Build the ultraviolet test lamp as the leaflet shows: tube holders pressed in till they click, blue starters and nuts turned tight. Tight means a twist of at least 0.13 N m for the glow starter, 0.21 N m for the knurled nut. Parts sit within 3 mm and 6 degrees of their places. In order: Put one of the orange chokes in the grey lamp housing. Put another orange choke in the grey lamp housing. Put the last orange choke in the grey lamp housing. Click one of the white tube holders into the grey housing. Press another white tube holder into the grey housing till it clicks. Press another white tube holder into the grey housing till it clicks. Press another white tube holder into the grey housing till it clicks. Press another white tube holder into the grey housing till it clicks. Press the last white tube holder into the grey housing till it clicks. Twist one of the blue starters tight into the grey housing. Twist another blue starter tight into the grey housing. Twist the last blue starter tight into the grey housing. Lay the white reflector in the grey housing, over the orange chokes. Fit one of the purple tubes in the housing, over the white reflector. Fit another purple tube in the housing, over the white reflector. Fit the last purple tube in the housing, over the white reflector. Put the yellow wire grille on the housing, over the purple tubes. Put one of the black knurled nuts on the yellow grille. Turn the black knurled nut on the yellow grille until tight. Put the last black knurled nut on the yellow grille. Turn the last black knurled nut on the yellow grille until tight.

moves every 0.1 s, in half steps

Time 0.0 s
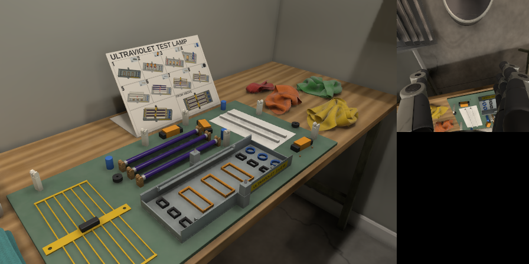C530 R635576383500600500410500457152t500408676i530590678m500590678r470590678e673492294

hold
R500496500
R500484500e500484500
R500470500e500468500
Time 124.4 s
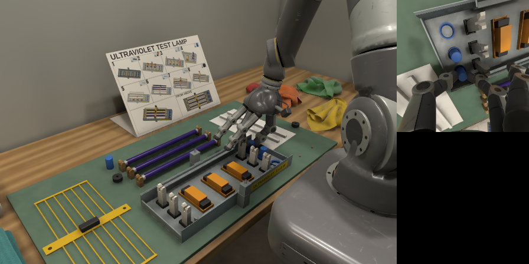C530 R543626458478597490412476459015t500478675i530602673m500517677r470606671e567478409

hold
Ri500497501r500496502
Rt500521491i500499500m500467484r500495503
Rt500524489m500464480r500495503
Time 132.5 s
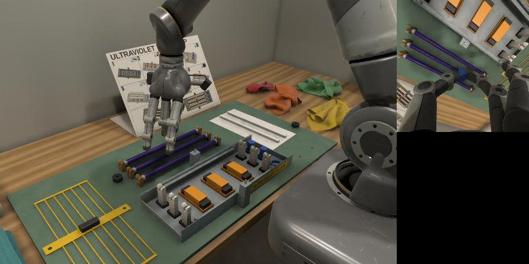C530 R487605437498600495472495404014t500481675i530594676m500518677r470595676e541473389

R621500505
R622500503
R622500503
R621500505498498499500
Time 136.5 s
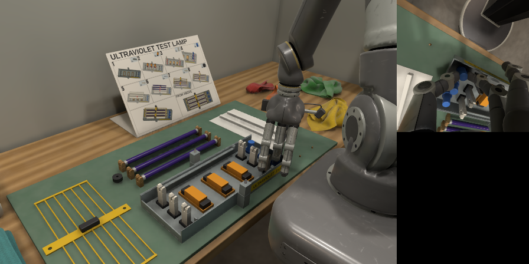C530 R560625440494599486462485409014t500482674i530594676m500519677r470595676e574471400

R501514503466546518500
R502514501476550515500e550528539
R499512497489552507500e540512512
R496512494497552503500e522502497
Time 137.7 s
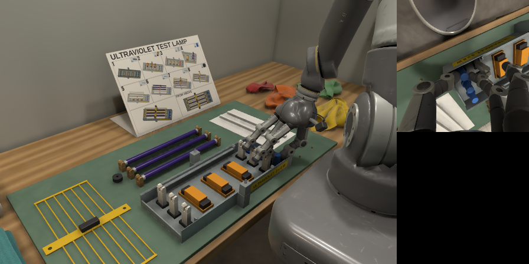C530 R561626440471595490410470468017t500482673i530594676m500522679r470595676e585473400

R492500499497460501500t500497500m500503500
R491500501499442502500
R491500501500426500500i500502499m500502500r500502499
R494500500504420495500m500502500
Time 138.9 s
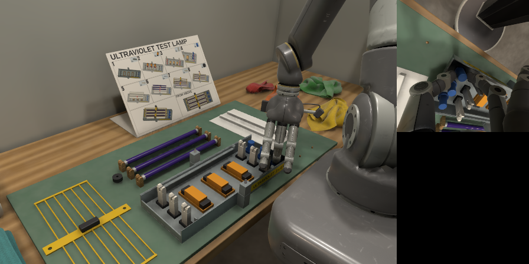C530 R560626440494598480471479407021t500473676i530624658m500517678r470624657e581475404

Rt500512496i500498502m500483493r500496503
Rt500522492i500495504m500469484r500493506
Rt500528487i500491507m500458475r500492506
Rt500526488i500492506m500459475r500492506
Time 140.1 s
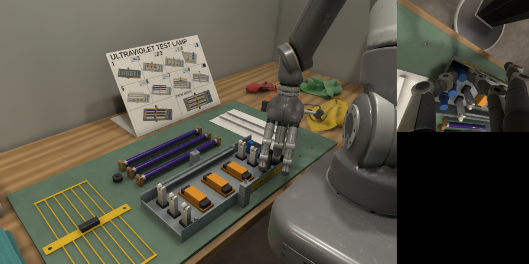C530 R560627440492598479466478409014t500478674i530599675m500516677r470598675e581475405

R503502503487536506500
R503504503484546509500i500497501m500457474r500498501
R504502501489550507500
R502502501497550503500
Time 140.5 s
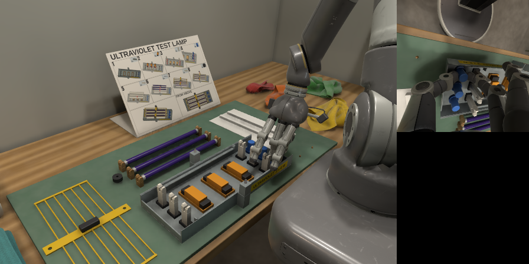C530 R560627440480595477439470427014t500479674i530596676m500517678r470595676e586477406

R503502499499550502500
R503502499499550502500
R503502499497548501500
R501502498497548501500
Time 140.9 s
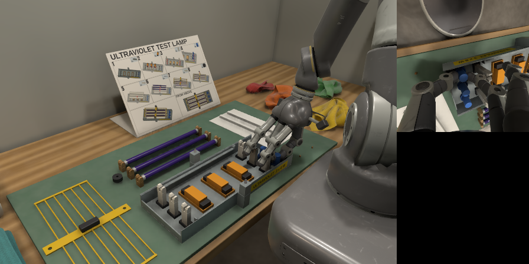C530 R560627440473595486416469455014t500479674i530595676m500517678r470595676e587475403

R501500498499540502500
R501500498500528500500
R500500500500514500500t500524490i500499500m500456473
hold
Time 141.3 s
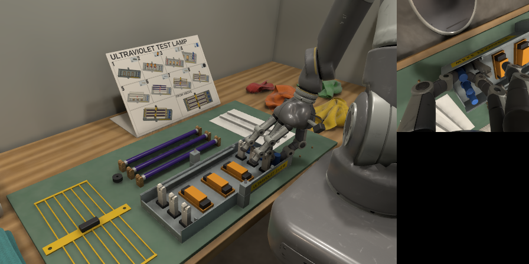C530 R560627440471595491409470470015t500479674i530594676m500517678r470595676e588474401

R500500500499502502500
hold
Rt500518493m500465481
R500500500499498502500t500506498m500487495
R500500500499496502500t500499500m500501500
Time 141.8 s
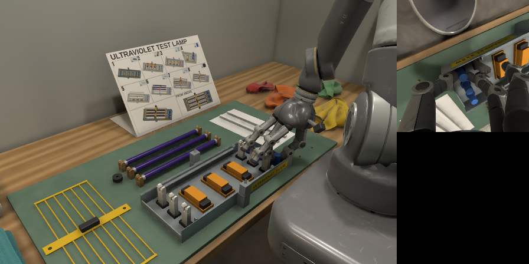C530 R560627440471595491410470469016t500478674i530594676m500518678r470595676e588474401

R500500500499496502500t500498500m500502500
R500496500t500497500m500502500
R500482500
R500466500t500498500m500501499
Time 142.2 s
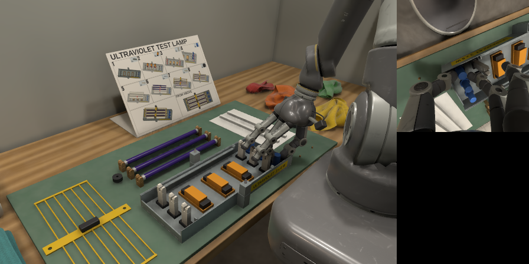C530 R560624440471595490410469468022t500475674i530594676m500520679r470595676e588473400

R501460498t500499500i500502499m500501499r500502499
R498464499t500500501i500514493m500504500r500515492
R500478500i500517491r500520488
Rt500500501i500520488r500520487
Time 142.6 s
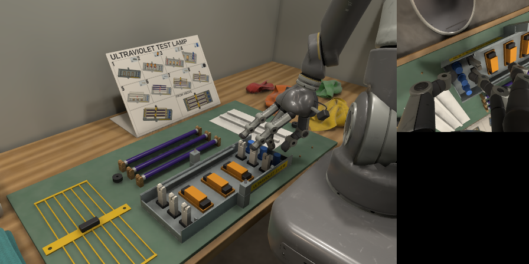C530 R560618440471595490410469468025t500475675i530608669m500523678r470610668e585469393

Rt500499501i500517488m500501500r500515489
Ri500512491r500511492
Ri500507494m500501500
Rt500490504m500510503
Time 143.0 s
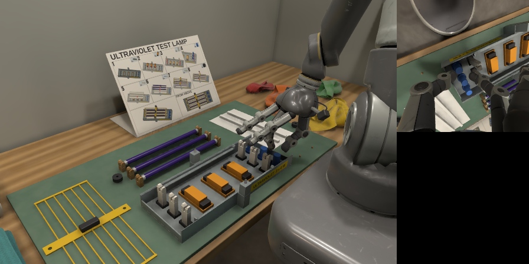C530 R560618440471595490410469468028t500474676i530623659m500524678r470624658e586469393

Rt500469507i500502498m500531506r500501499
Rt500448504m500547503
Rt500445497i500501499m500551497
Rt500460494m500538494
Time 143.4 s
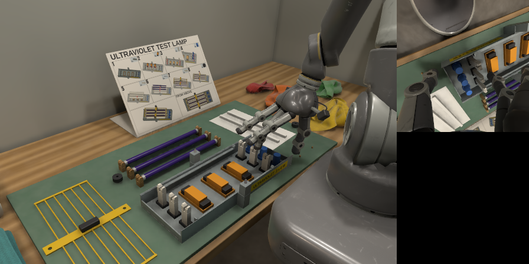C530 R560618440471595490410469468117t500429682i530624657m500569683r470624657e586469393

Rt500479494
Rt500490496
hold
R499500502t500501499m500497500
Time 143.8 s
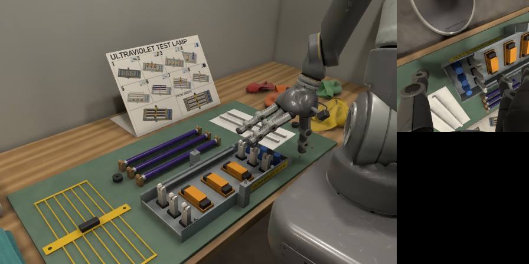C530 R560618440471595490410469468152t500409676i530624657m500590678r470624657e586469393

R497496508500498500500t500510499m500489499
R495492520501496498500t500511499m500489499
R492492546503490492500t500510499m500490499
R486496576504484489500t500508500m500489500
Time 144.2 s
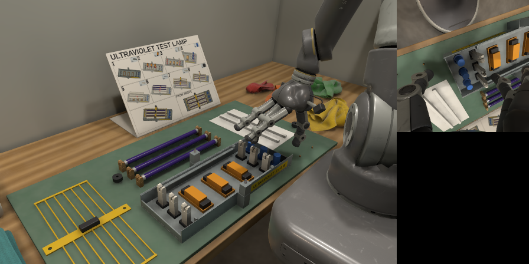C530 R559616447475596490411473462132t500421676i530624657m500576678r470624657e584470395

R481502601505478485500t500507500m500488500
R479506618508474484500t500507500m500488500
R479508624511472483500t500507499m500488500
R479510624512474483500t500507499m500488500
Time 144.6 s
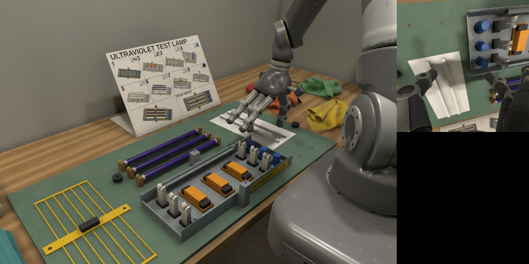C530 R555618470487599491417484446111t500428676i530624657m500563678r470624657e578478409

R478512620514474484500t500508500m500488500
R481516612514476486500t500508500m500488500
R483522588510482489500t500509500m500488495
R489530560509486493500t500510500m500488490
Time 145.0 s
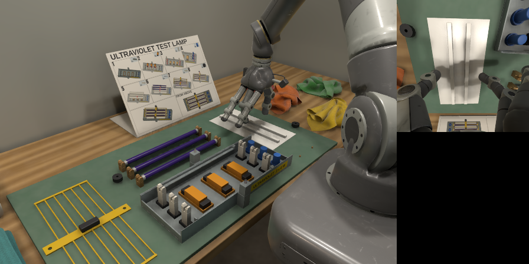C530 R551621494498600497427496432087t500437676i530624657m500547677r470624657e571489422

R496528530t500510500m500494493
R499520508t500510500m500496493
Rt500509499m500498495
R500502500t500512492
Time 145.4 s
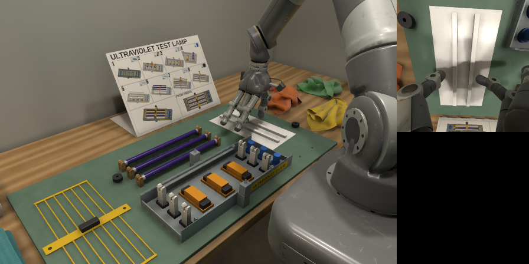C530 R551626498500600499429499430066t500449675i530624657m500538666r470624657e570493425

Rt500512487
Rt500507497i500499501m500495499r500499501
Rt500507503i500496503m500486496r500495504
Rt500499500i500501500m500501500r500500499
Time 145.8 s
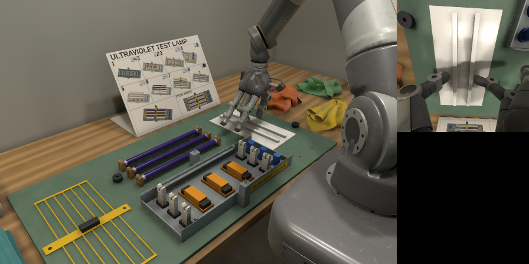C530 R551626498499600500429499430047t500460670i530622658m500530663r470622660e570493425

Rt500502495i500501499m500502500r500501499
Rt500499494i500502499m500507500r500504497
Rt500499495m500504501r500502499
hold
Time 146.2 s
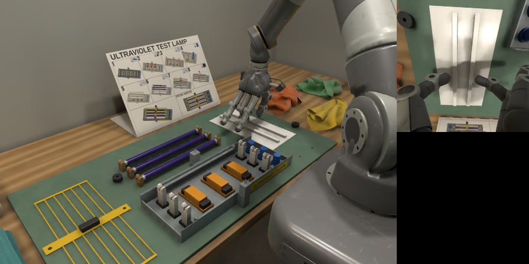C530 R551626498499600500429499430053t500461664i530623659m500537664r470625656e570493425

Rt500499499i500503497
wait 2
R500506500i500503497
R498512499501498498500
R498520499
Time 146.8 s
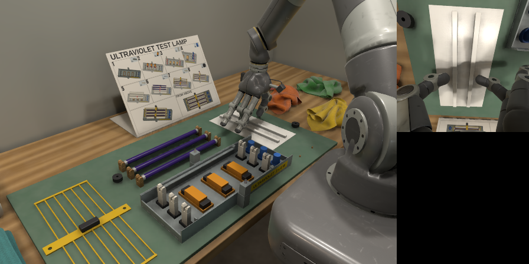C530 R551627498500600500429500429055t500460663i530622659m500538665r470625657e569494426

R498526499
R498526499e490512509
R499520502
R500512500
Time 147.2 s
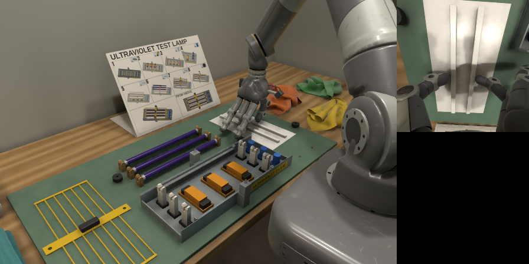C530 R550633498500600500430500429054t500460663i530622659m500538665r470625657e568496428

R500506500
R500502500
hold
Rt500502497i500503498
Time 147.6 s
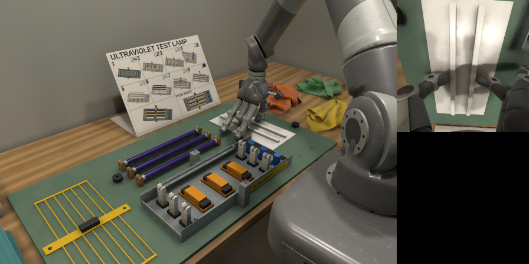C530 R550634498500600500430500429054t500460663i530622659m500538665r470625657e568497428

Rt500505495
hold
hold
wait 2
Rt500500503i500500501m500494499
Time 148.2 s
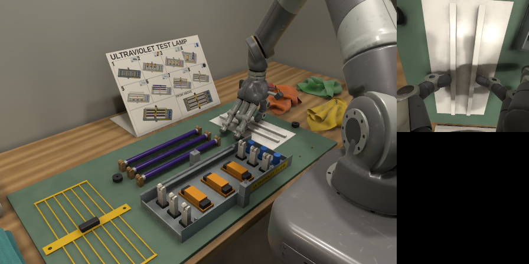C530 R550634498500600500430500429050t500465658i530624657m500538665r470625657e568497428

Rt500508500i500494505m500481493r500497503
Rt500516496i500493506m500469487r500493506
Rt500514496i500491507m500477491r500491508
Rt500514494i500496503m500480492r500492506
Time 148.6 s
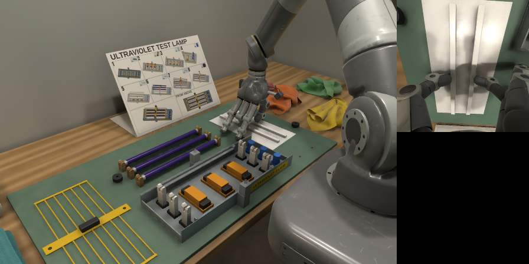C530 R550633498500600500430500429046t500464660i530616665m500533663r470620661e568496428

Rt500515493i500499501m500479491r500494505
Ri500501499m500478491
Rm500477491r500500499
Rt500516492
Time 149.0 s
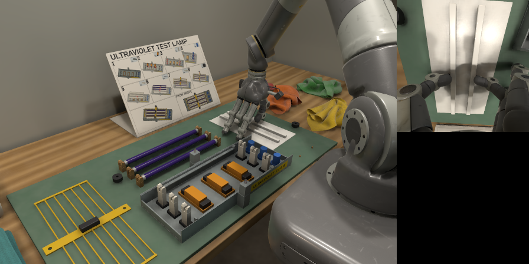C530 R550633498500600500430500429046t500464660i530611668m500534663r470611668e568497428

Rt500517492i500496502m500476490r500500499
Ri500494504m500475490r500502498
Rt500518491i500493504m500474489
R500502500i500494504r500504497
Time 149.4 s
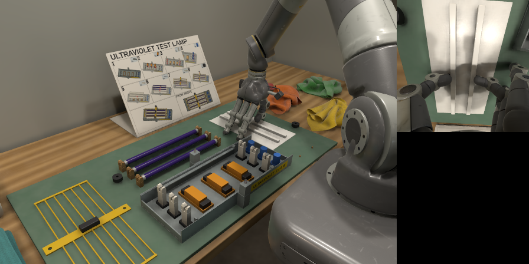C530 R550633498500600500430500429046t500464660i530606671m500534663r470605672e568497428

hold
Rt500519490i500496502m500472488
R500500500
Rt500520489m500471487r500504497
Ri500497501
Ri500496502m500471488
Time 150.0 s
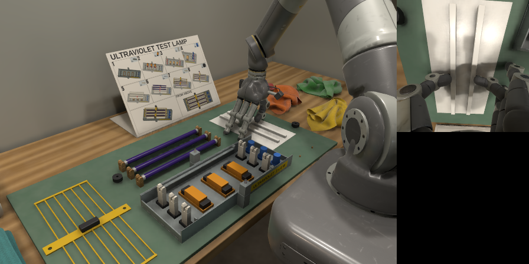C530 R550633498500600499430500429046t500464660i530601674m500534663r470603673e568497428

R500498500
Ri500495502r500505497
hold
R500498500
hold
